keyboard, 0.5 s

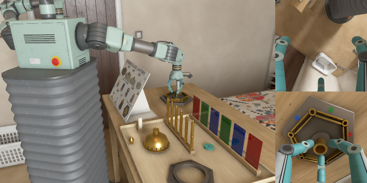R 237 531 1377, -1 100 0, -83 -1 -55, 39, tips 0 -27 147, 24 14 147, -24 14 147. L -490 167 1445, 0 100 0, -1 0 -100, 142, tips 0 82 147, 71 -41 147, -71 -41 147. Base. Camera 1371, -1 35 93, 100 4 0

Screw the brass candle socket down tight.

R> a1 r1 q60 x1
